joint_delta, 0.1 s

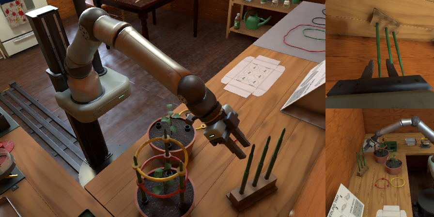R joints 9 42 12 71 9 24 -23, 820 15 259, 69 16 -71, -24 97 0, 36. Torso joints 492. Base. Camera 974 -441 815, -53 53 -66, 75 66 -7

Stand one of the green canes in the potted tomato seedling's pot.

R493525496475497500502500 B500500500
